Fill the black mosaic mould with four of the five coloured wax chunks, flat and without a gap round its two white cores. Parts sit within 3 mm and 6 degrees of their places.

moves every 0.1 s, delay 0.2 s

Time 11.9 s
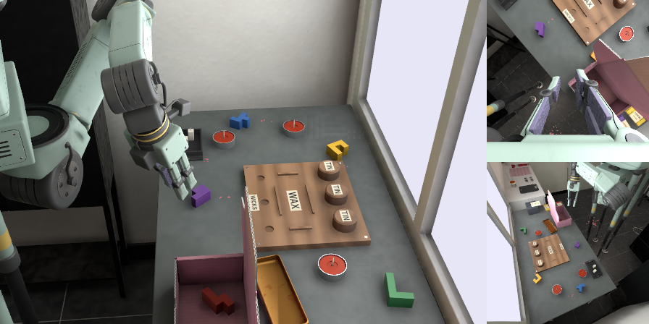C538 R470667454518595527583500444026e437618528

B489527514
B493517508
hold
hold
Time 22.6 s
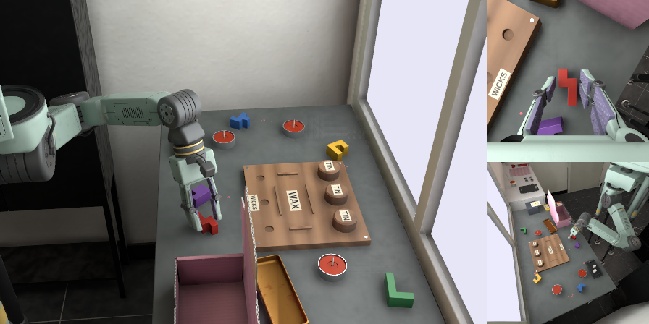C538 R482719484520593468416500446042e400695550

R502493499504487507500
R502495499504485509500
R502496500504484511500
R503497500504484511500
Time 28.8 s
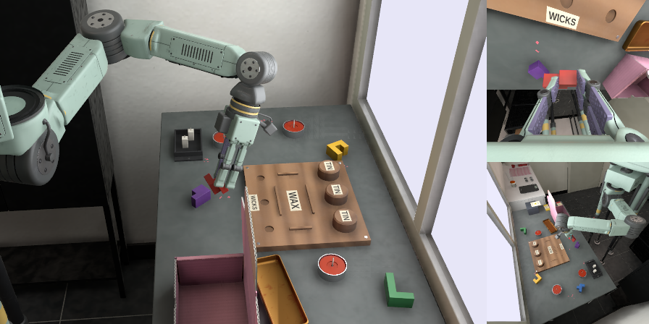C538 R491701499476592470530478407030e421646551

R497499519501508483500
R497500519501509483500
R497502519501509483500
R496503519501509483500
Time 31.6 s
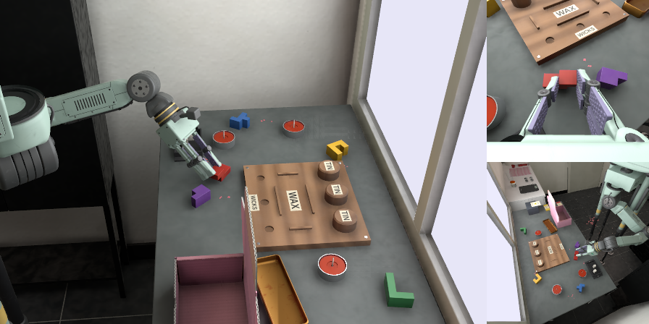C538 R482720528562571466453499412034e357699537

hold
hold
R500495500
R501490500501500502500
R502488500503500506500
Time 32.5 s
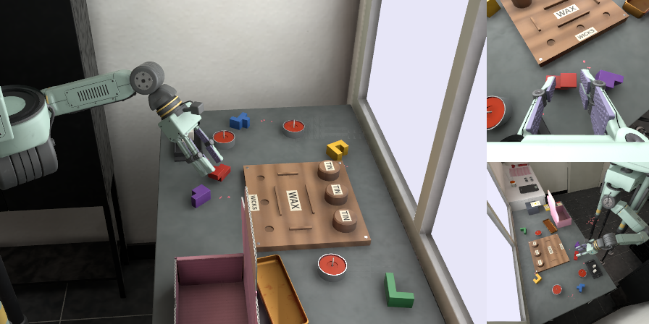C538 R483715528555578470453499412042e364687545

R505495499510500518500
R505496498510500518500
R505497498510500518500
R505498498511500519500
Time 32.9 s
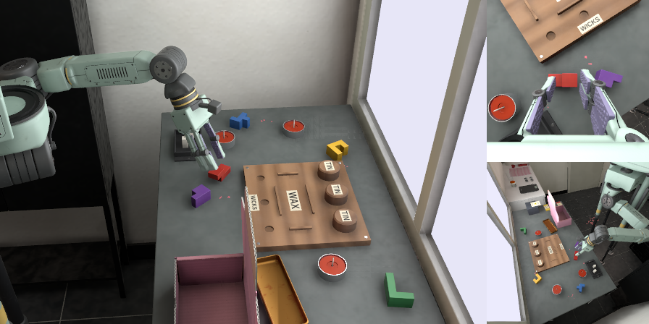C538 R485712527533593482453499412042e379669553

R505498497511500519500e549468505
R505498497510500518500
R505499497510500518500
R505499497510500519500
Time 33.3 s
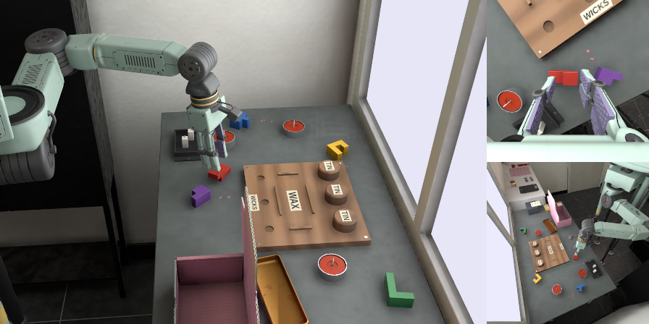C538 R487711526508600496453500412042e399656555

R505500497510500518500
R505501496510500518500e548471486
R505501496510500518500e549471482
R505501496510500518500e548482481
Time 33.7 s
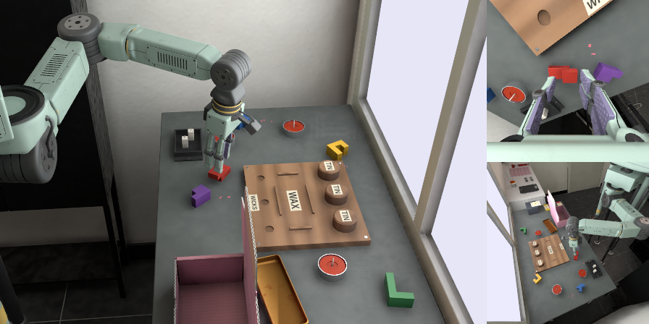C538 R489711525482598510453500412042e419645552

R505502496509500518500e548486478
R505503497509500518500e547485474
R506502496510500518500e546486471
R505503496509501516500e541491472
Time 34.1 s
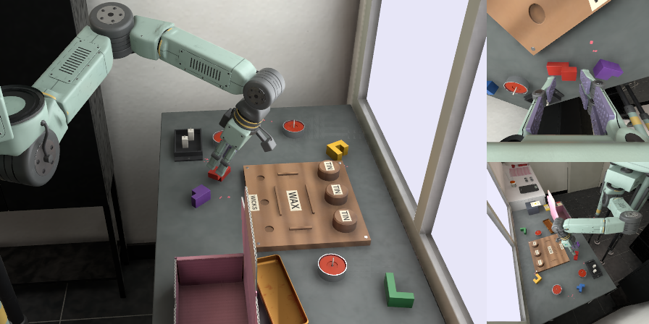C538 R491712524457588522453500412042e438638543

R504503497507501513500e532498478
R503502498505500509500
R502502498503500505500
R501501499501500502500
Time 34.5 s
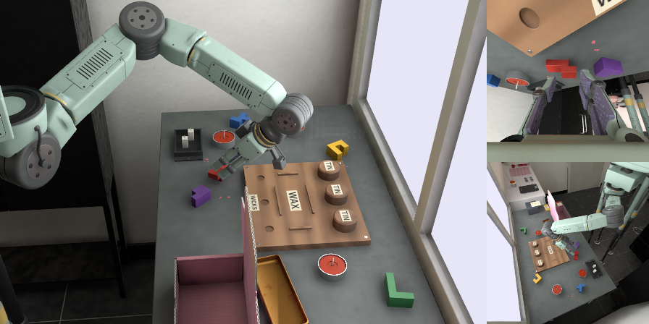C538 R493713522440573532453500412042e452636534

hold
hold
R498506501500500500500
R496512502
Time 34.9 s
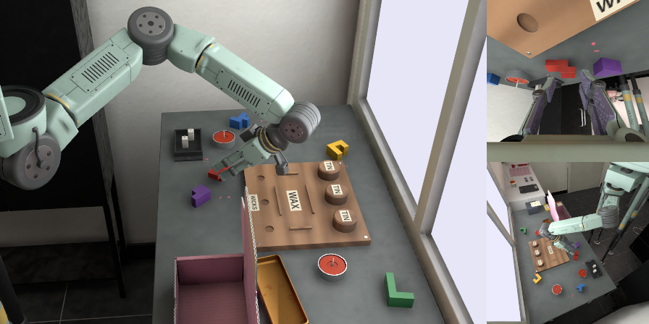C538 R494713522438571533453500412042e453637533

R493515503
R492513503500500500494
R494509503
R496505502
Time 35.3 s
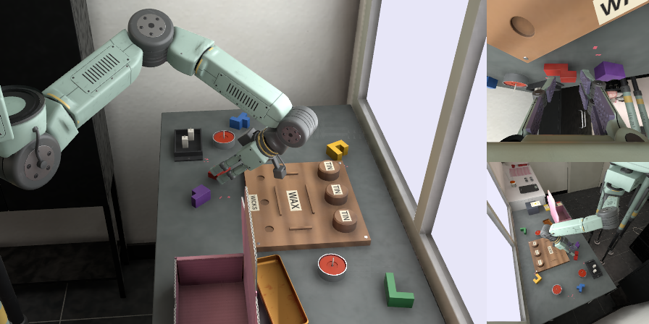C538 R492718523438571533453500412042e453639534

R498502501
hold
hold
R501500500500500500486
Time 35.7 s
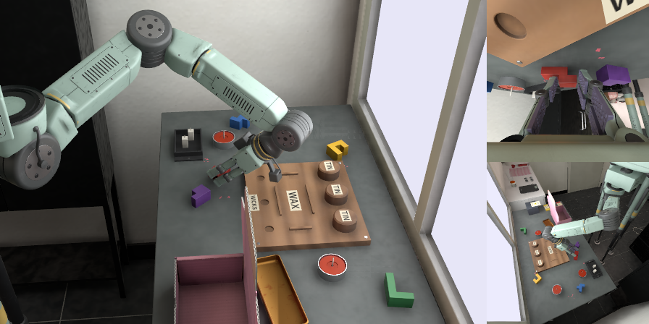C538 R490720523438571533453500412036e452640535

hold
R500500500
hold
hold
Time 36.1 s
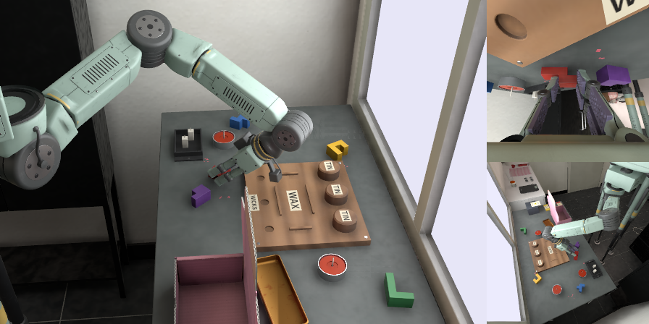C538 R490720523438571533453500412031e452640535

hold
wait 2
R499496500
R499492501499501498500
R498489501496502494500
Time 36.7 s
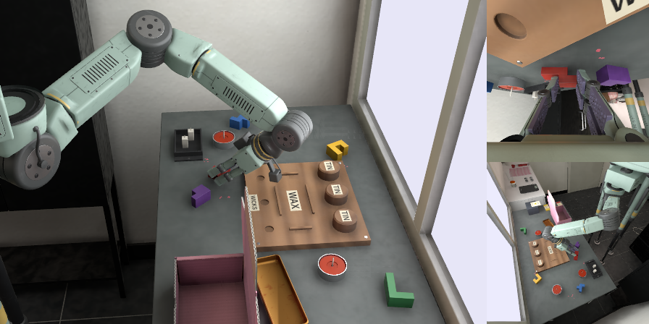C538 R490720523438571533453500412030e452640535

R496489502494503491500
R495491502492503487500
R495493502490504485500
R495494503489505484500
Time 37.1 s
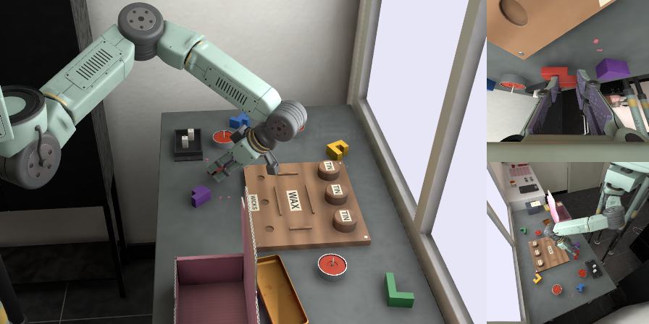C538 R489716524446578531450500413030e443634539

R495495503489505485500
R495497503488504485500e455503518
R495498503488504485500e453518521
R495499503488505485500e451524520
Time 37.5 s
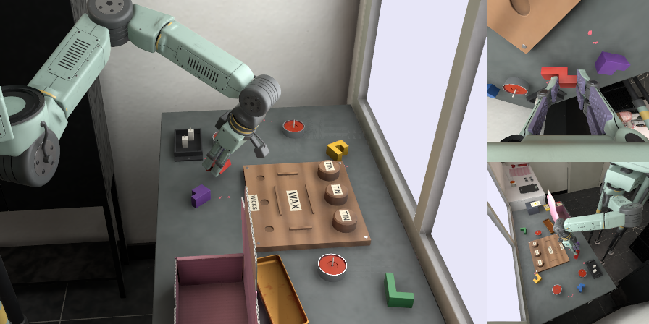C538 R487713525466592521444499417030e425632546

R496500503488505485500
R496500503488505485500
R496501503488505485500
R496501503488505486500
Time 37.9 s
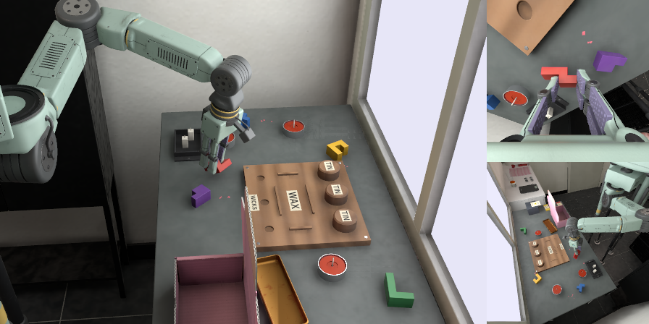C538 R485713526488599506438497422030e406640553

R496501503487504486500
R496502503486504486500
R497503504487505486500
R498503504487505486500
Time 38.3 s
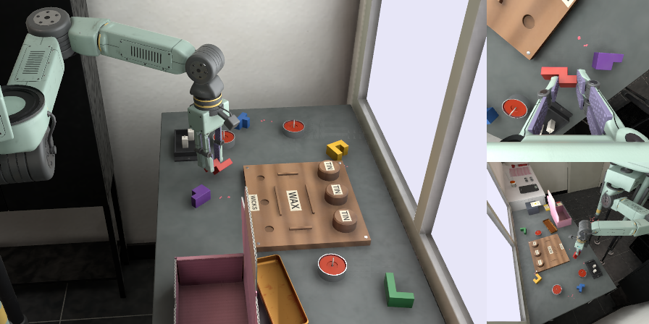C538 R483713527508599489433497426030e388651554

R497503503487505486500
R497504503486504486500
R498504503486504487500
R499505504486504487500
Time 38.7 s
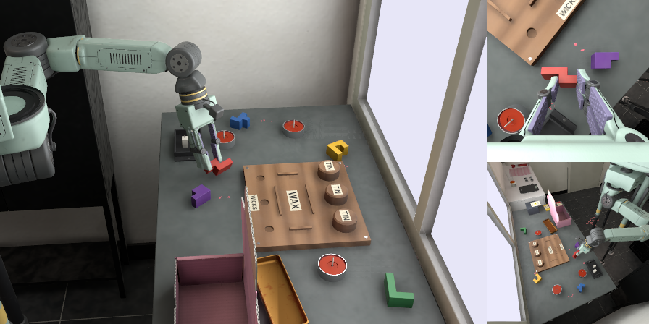C538 R482714529526592470427498432030e375666552

R499506504487505487500
R499508503488504489500
R499509502490503492500
R500510501494502495500
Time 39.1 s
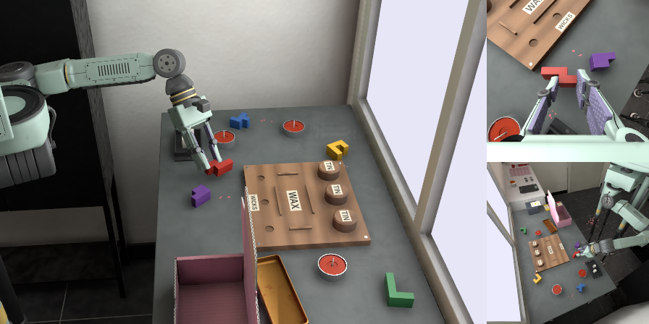C538 R482717530540578451423499437030e368682548

R500509500497501497500
R500506500
R500504500
hold
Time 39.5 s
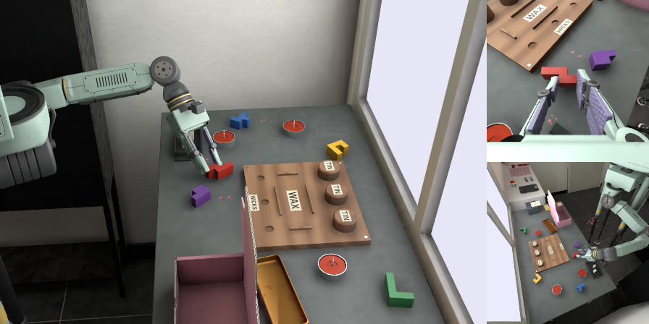C538 R482720531543571444421500438030e367688546

hold
hold
R500500500500500500514
hold
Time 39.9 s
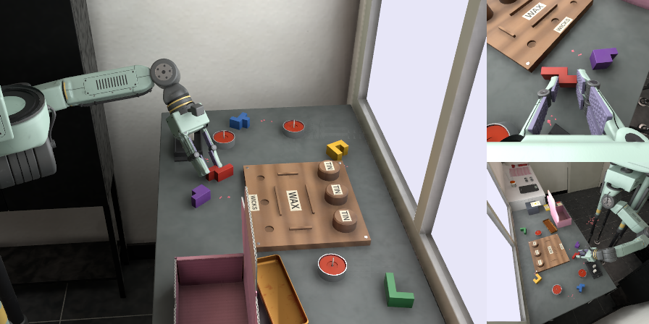C538 R482721531543571444421500438030e367688546

hold
hold
hold
hold
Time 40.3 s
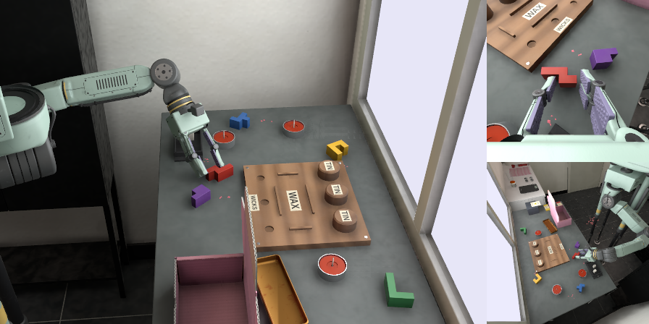C538 R482721531543571444421500438044e367688546

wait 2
R499498500500499500500
R499495500500497501500
R499493500501493501500
R499492501501489502500
R499491500501485503500
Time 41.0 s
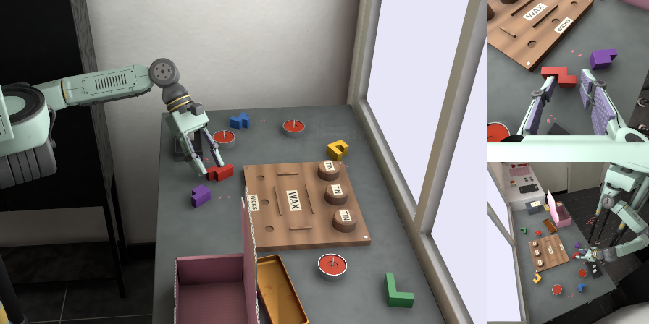C538 R481720531544571445423499436044e366687546

R499490499501483504500
R499491499502481505500
R499492499502481505500
R500493498501481505500
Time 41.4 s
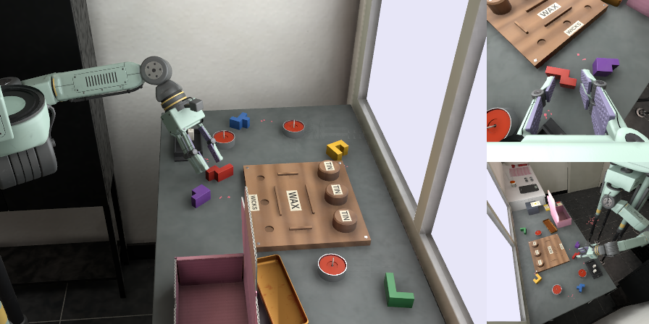C538 R481716531551574457438497421044e360681545

R500493498501482505500
R500494498501482506500
R501494498501481506500
R501495498500482506500
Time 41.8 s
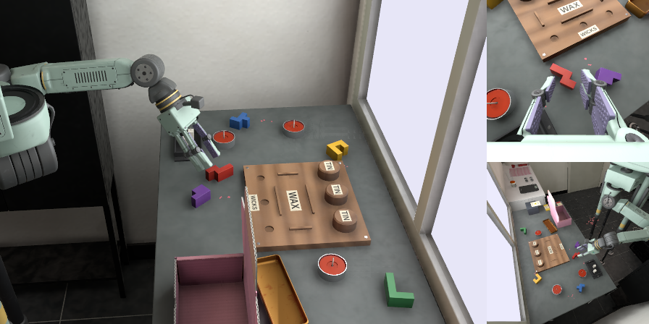C538 R481713530555579473462495408044e357672545

R501496498500482506500
R501497497501481507500
R501497497501481507500
R501496498501481506500
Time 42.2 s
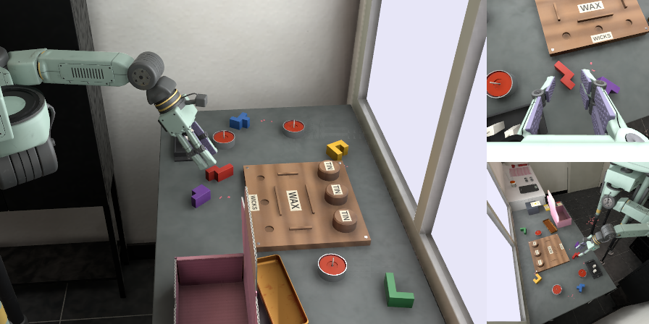C538 R481711529553584488487494401044e360661547

R502497498500482506500
R502498497500482506500
R502499497500482506500
R502498497500481506500
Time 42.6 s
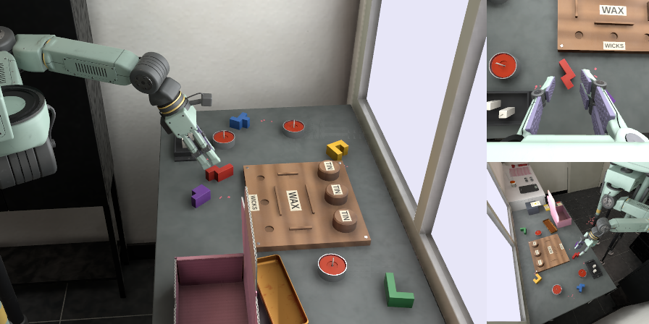C538 R482710528546589502514495401044e367651549

R502498497500481506500
R502499497500481506500
R502500498500482505500
R502500498499483504500
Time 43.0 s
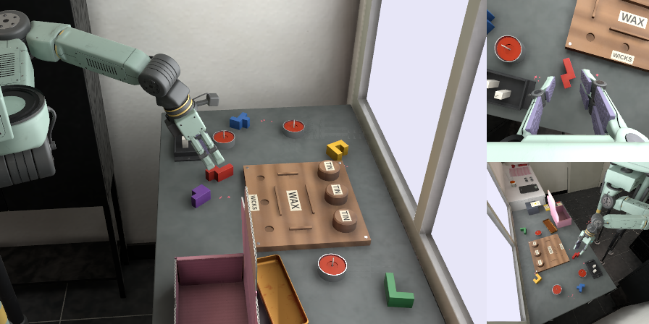C538 R483709527537592513540497408044e377644551

R502500498499486503500
R501500498500491503500
R501500499500494502500
hold
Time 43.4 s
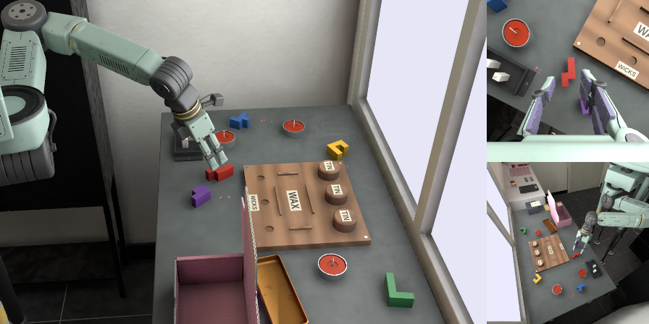C538 R484709526528594519559499419044e386640552

hold
hold
R502508501500499500500
R505516503
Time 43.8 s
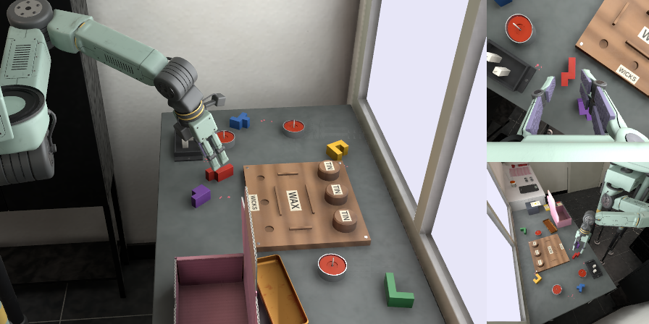C538 R484709526526594520562500421044e387639552

R507521504500499500500
R506520504500499500492
R504515503
R502509503
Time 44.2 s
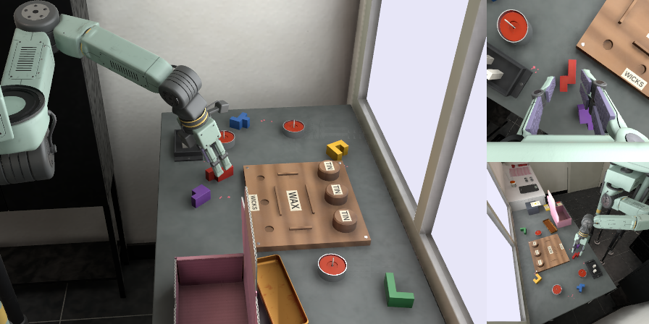C538 R486717527525595521563500422044e390643553

R501504501
hold
hold
R500500500500500500488
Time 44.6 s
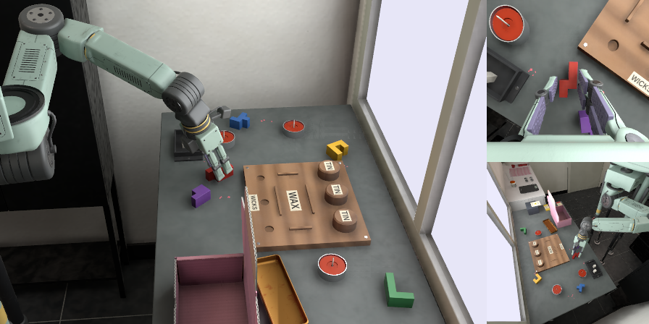C538 R486719528525594521563500423036e391644553

hold
hold
hold
hold
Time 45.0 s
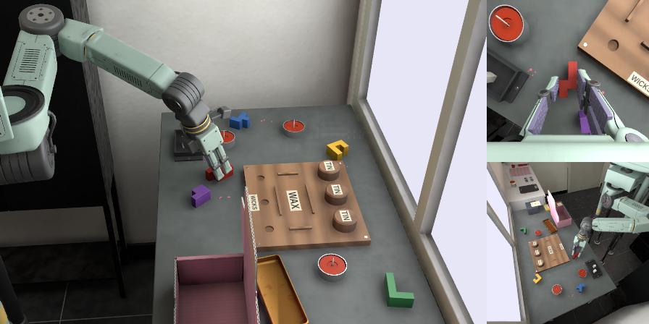C538 R486719528525594521563500423031e391644553

R500500500500500500492
hold
hold
R500491500
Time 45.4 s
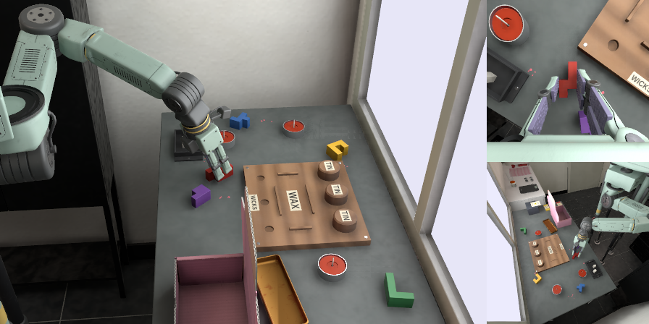C538 R486719528525594521563500423030e391644553

R499481502500498500500
R497470507500493500500
R494466513500487500500
R491473519500483500500
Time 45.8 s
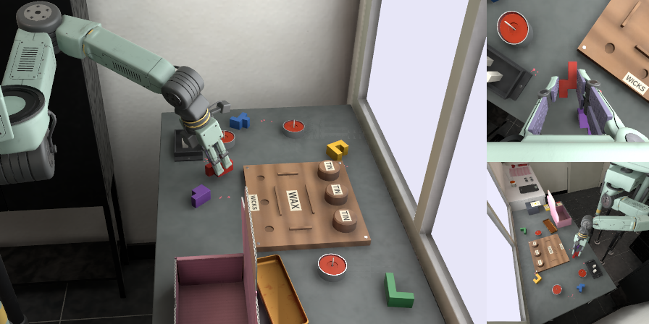C538 R486712529525594522566500425030e389641552

R489486524500481500500
R488496527500480500500
R488499528500480500500
R487500529500480501500
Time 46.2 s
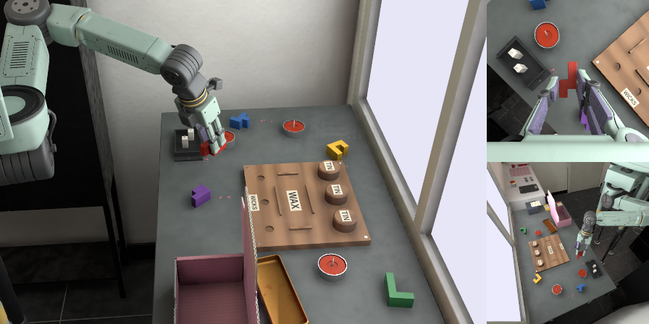C538 R482705538519594527583499445030e385636551

R487500529500480501500
R487500528500480500500
R487501528501480500500
R487503528501480500500
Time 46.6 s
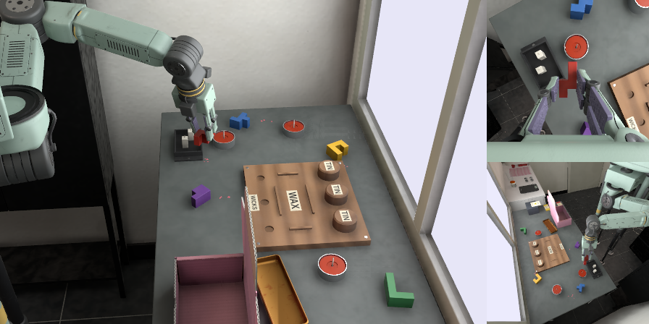C538 R477705550510595531596500470030e383635550

R488505527500480500500
R490505523500482500500
R492506519500483501500
R496506511501489500500
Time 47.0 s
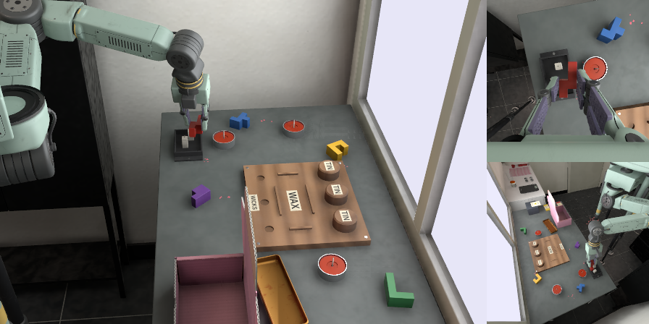C538 R471707561501595532600500498030e382635550

R498506505501495500500
R499504501500498500500
hold
R501500500500500500500
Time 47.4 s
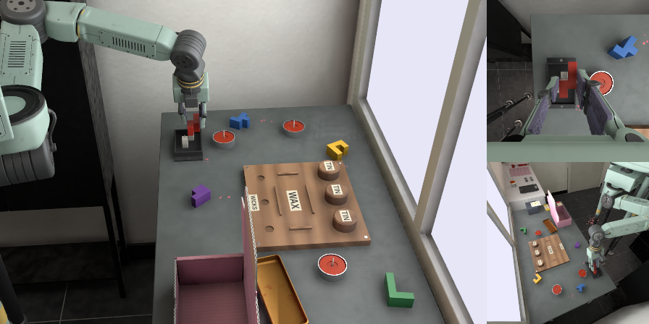C538 R470709564497594533600500509030e383636550

hold
hold
hold
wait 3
R499502500
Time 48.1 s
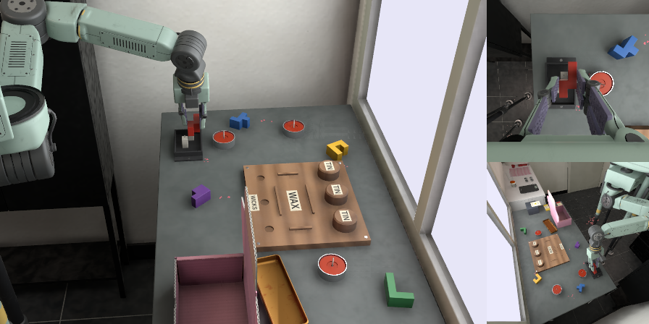C538 R470709564497594533600500509030e383636550

R499504499
R499505499
R500505500
R500506500
R500508500
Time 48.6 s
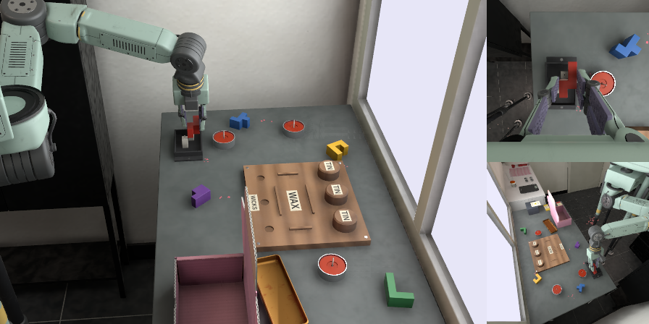C538 R470711563497594533600500509030e383637550

R500510500
R500512500
R500512500
R500511500
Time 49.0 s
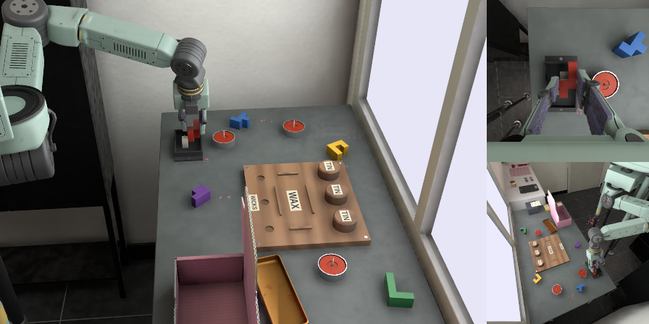C538 R470715564497594533600500509030e384638551

R500507500
R500504500
hold
hold
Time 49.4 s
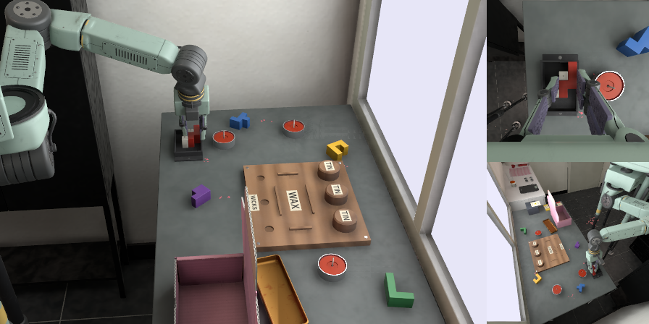C538 R470718564497594533600500509030e384640551

hold
R500501500500500500510
R500501500500500500505
hold
R500500500
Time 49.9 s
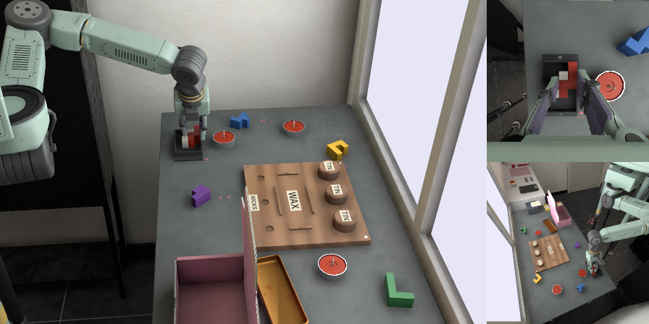C538 R470718564497594533600500509035e384640552

hold
hold
R500491500
R500482499
R501472495498503501500
